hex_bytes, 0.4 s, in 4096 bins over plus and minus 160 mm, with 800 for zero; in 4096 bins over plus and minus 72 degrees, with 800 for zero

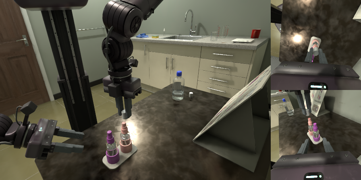R -188 325 355, 85 47 25, 28 0 -96, 48. L -51 278 431, 1 100 0, 85 0 -53, 20. Base. Camera 436, -2 42 91, 100 6 0

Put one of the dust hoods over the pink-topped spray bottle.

8008008008008008009097727D486D800800800E50800800800
